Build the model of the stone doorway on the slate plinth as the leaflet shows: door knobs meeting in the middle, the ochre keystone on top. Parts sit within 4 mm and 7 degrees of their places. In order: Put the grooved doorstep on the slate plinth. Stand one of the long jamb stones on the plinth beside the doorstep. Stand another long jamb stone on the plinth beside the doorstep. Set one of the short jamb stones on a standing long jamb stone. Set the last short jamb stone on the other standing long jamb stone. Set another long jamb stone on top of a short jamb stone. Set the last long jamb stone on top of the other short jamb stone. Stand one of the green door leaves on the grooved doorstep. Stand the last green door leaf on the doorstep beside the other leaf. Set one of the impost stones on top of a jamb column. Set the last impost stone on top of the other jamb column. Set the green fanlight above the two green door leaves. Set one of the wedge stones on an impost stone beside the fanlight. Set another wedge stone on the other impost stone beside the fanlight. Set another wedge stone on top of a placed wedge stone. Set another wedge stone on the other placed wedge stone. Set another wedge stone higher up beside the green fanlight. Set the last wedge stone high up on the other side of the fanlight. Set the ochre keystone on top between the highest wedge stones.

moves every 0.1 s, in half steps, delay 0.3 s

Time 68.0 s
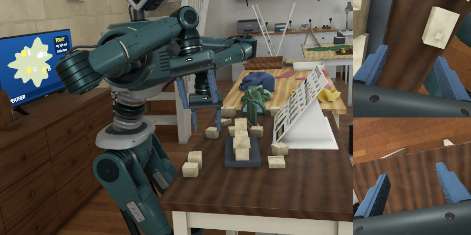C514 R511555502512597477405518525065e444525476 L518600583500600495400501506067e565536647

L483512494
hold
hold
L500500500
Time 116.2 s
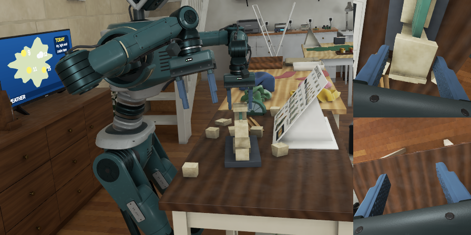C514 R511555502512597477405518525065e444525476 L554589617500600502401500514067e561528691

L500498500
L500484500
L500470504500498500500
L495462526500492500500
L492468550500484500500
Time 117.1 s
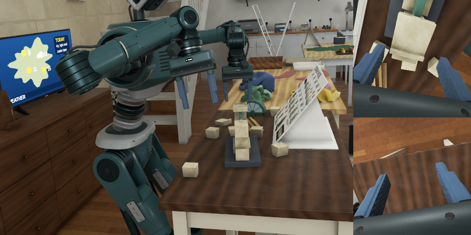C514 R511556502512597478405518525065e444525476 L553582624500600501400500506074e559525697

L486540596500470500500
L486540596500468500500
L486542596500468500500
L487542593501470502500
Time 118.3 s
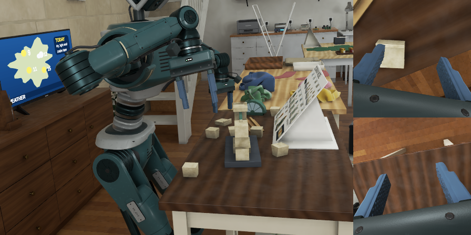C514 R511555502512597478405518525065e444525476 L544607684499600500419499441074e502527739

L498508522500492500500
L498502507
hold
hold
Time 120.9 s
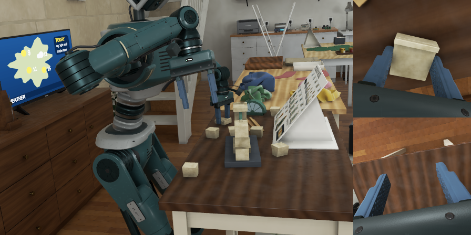C514 R511555502512597477405518525065e444525476 L545622695499600501428500430051e501527739

L501410431501520502500
L501412426501522502500
L501412426500522500500
L501416425500522500500
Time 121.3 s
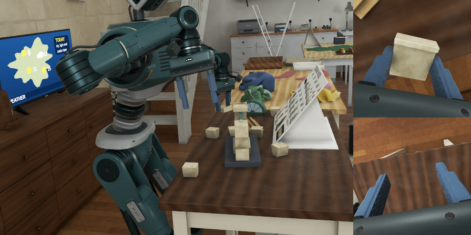C514 R511555502512597477405518525065e444525476 L545604685499600501421500438051e499526739

L501420420498522501500
Re501500502 L502430411499524503500e610488457
L503442402501524502500
L504458395500524500500
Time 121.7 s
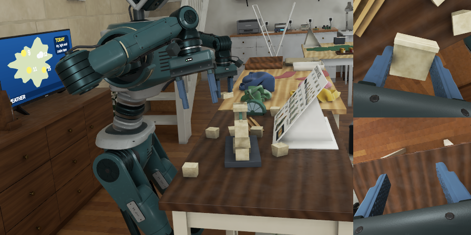C514 R511555502512597477405518525065e444525476 L546586669499600502412500452051e511527737

L504476389498524501500
L502488385498524501500
L502496385498522501500
L502500385498520501500e581488382
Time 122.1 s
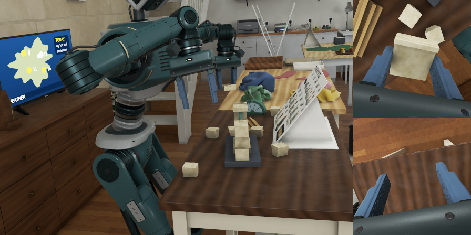C514 R511555502512597477405518525065e444525476 L546575649499600502405500467051e535524725

L502502385497522499500e566488384
L504506385497522499500e553494378
L505508386500522500500e541496381
L504510385500522500500
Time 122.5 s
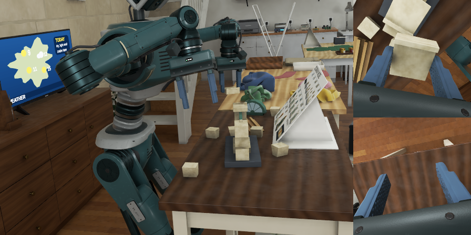C514 R511555502512597477405518525065e444525476 L547574625499600502401499483051e556521701

L504512385497522499500
L504516389497522499500
L503516393497520499500
L503512415497516499500
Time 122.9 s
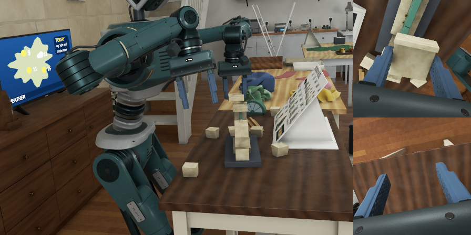C514 R511556502512597477405518525065e444525476 L548576600500600503400500499051e566520675

L503508443498510501500
L505504474498506501500
L503502492
hold
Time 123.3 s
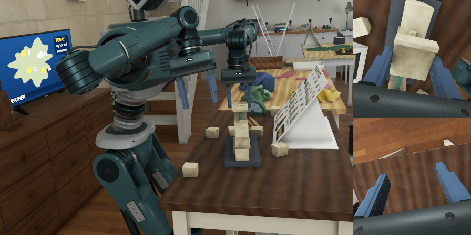C514 R511556502512597477405518525065e444525476 L548579580500600502401500512051e566522654

hold
L501512502
L501524502501500497500
L501534502
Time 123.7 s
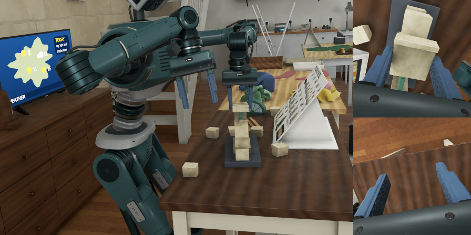C514 R511555502512597477405518525065e444525476 L548579578500600501401500514051e566523651

L500534500
L500528500
L500520500
L500514500e500502500
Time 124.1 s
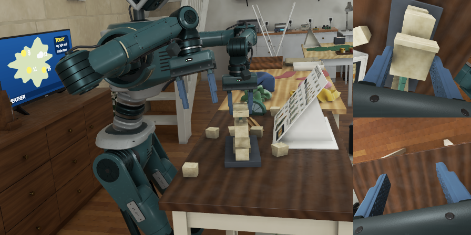C514 R511556502512597478405518525065e444525476 L548584579501600502401501514051e566525651

L500512500e500498500
hold
hold
hold
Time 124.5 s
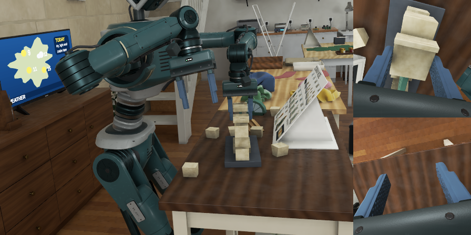C514 R511555502512597478405518525065e444525476 L549589579501600502401501514051e566527651

L500500500500500500523
hold
hold
hold
hold
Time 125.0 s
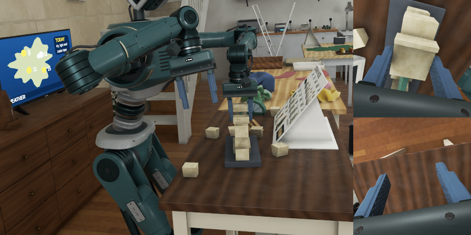C514 R511556502512597478405518525065e444525476 L549589579501600502401501514055e566527651

hold
L500490500
L500472500
L504456516500496500482
L509446546500488500500
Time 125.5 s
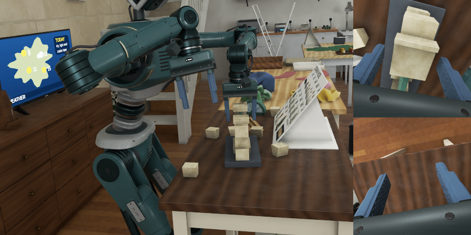C514 R511556502512597478405518525065e444525476 L549589579501600502401501514074e566527651

L517456575500482500500
L521478597500478500500
L525496608501476502500
L527500612501474502500e483494621
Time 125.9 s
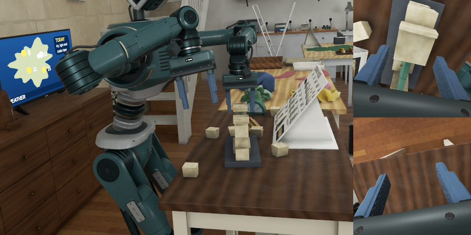C514 R511556502512597478405518525065e444525476 L549581583501600502401501510059e567523655

L524500611501474502500
L524500611502474499500
L525502613502474499500
L525502613503474501500
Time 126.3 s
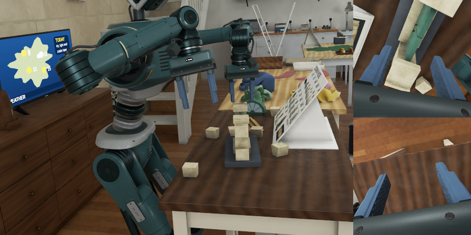C514 R511556502512597478405518525065e444525476 L554578604500600501400500493056e565522678

L525500613501474502500
L526500610500474500500
L527500612500474500500
L527500612502474499500
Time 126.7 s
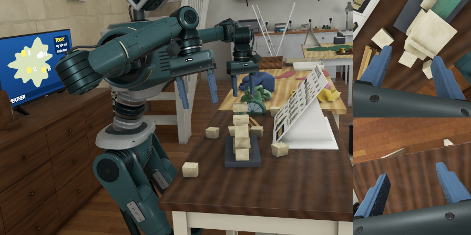C514 R511555502513597478405518525065e444525476 L559578628500600502403500474056e556523703

L527500612502474499500
L524500611502474499500
L525504613501472502500
L526510610501474502500
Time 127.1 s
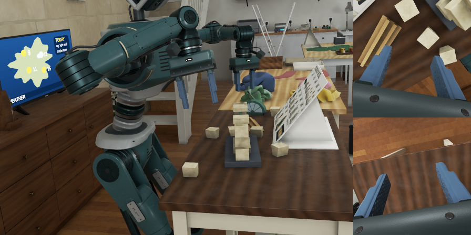C514 R511555502512597478405518525065e444525476 L565578651499600501410500457056e539525722

L526518610500474500500
L525526606502474499500
L524534605502472499500
L523544603502474499500
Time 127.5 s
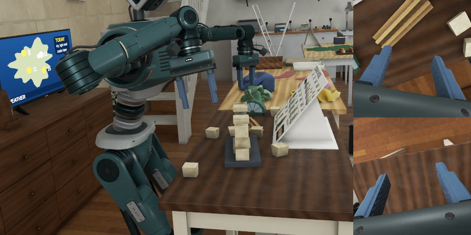C514 R511555502512597478405518525065e444525476 L570579675498600501420499440056e522527732

L524550600500474500500
L524552600500474500500
L523552598500474500500
L520550595502474499500
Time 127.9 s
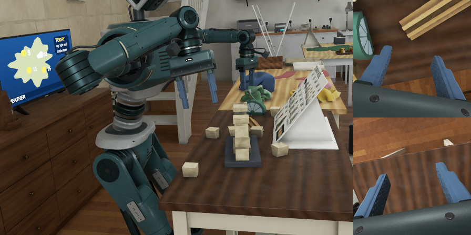C514 R511556502512597478405518525065e444525476 L575586697498600500433499426056e512527737

L518544583502478499500
L515532561499484498500
L509520535499490498500
L503508514
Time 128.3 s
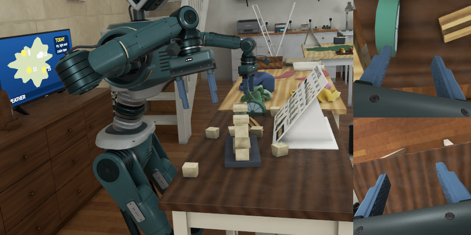C514 R511555502512597478405518525065e444525476 L579597718497600500448499414056e509527737

L501502502
hold
hold
L509508496
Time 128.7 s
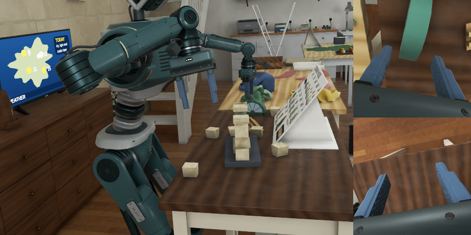C514 R511555502512597478405518525065e444525476 L581602726498600499456499410056e510528737

L517518493
L518530491503502501500
L517538493
L511542496502500499500
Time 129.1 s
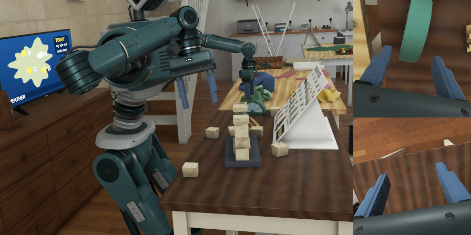C514 R511555502512597477405518525065e444525476 L582603726499600500456499410056e511528737

L504542499
L500536500
L500528500
L500516500
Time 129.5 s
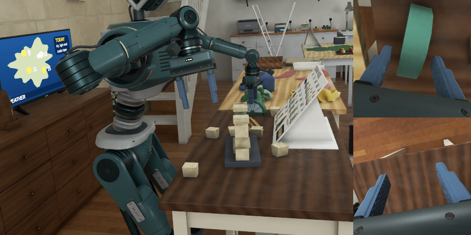C514 R511556502512597478405518525065e444525476 L585611725498600501455500411056e516529735

hold
hold
L500498500500500500467
L500500500
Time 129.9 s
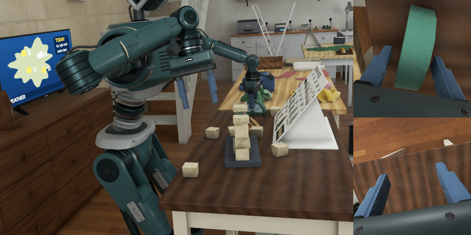C514 R511555502512597478405518525065e444525476 L585616725498600501455500411056e518530734

hold
hold
hold
hold
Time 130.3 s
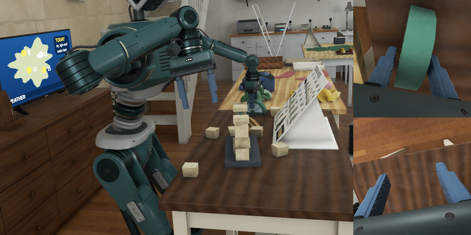C514 R511555502512597477405518525065e444525476 L585616725498600501455500411039e518530734

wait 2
L499482498
L497460493499502498500
L494432472499510498500
L487414451500518500500
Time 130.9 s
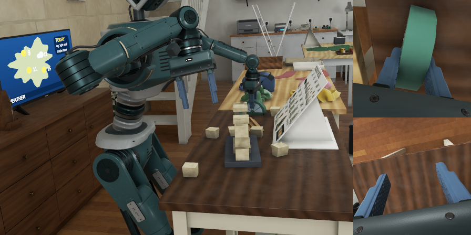C514 R511555502512597477405518525065e444525476 L585616725498600501455500411032e518530734

L483408436500524500500
L480412428500526500500
L479416424498528501500
L478414423499528503500
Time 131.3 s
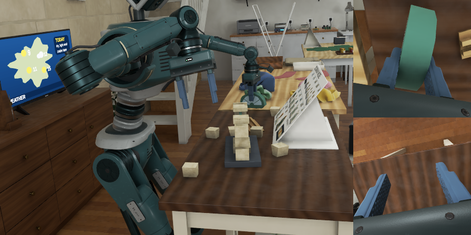C514 R511555502512597477405518525065e444525476 L584604719499600501449500414032e513528736

L478414423501528502500
L479418420500528500500
L476426413498530501500
L474438407498530501500
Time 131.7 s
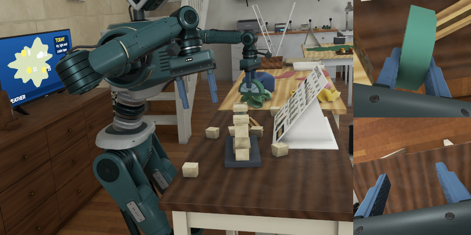C514 R511555502512597477405518525065e444525476 L580585704499600501433500425032e512527736

L472454397501530502500
Re501500502 L471470393501528502500e562490471
L471484389500528500500
L471494389498528501500
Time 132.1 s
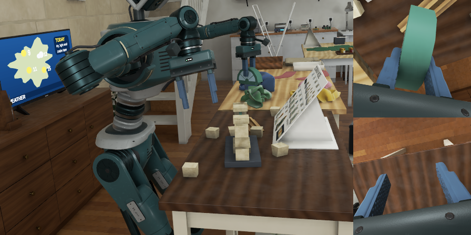C514 R511555502512597477405518525065e444525476 L575570686500600501419500441032e518527734

L469500388498528501500
L469500388498528501500
L469502388498528501500
L471504387498528501500e575490423
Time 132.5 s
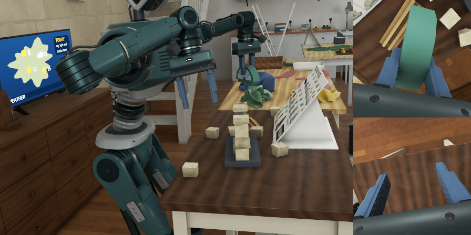C514 R511555502512597477405518525065e444525476 L569565664500600502409501459032e532525727

L471506387498528501500e572486410
L470506389500526500500
L469510388500526500500
L470512389498526501500
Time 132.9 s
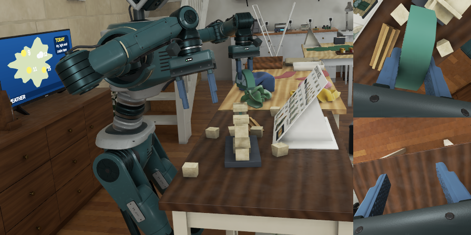C514 R511555502512597477405518525065e444525476 L562566640500600501402500478032e549524712

L470514391498528501500
L472512397498526501500
L478510416498520501500
L487506445500514500500
